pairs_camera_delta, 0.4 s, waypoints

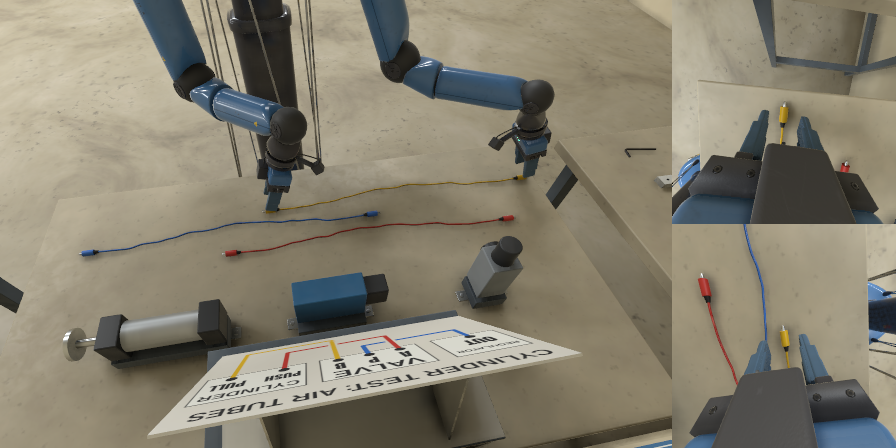R -163 -64 915, -30 62 73, -19 -79 58, 42. L 507 -157 983, 31 55 78, 9 80 -60, 42. Base. Camera 747, 0 -60 -80

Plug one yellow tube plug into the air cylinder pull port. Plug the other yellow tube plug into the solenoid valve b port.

R: position x=-1 y=+5 z=+7 rotation rx=-0.3 ry=+0.9 rz=+1.8 | L: position x=+1 y=+4 z=+6 rotation rx=+0.0 ry=-0.6 rz=-2.0 | base forward=+0 left=+0 turn_left=+0.0
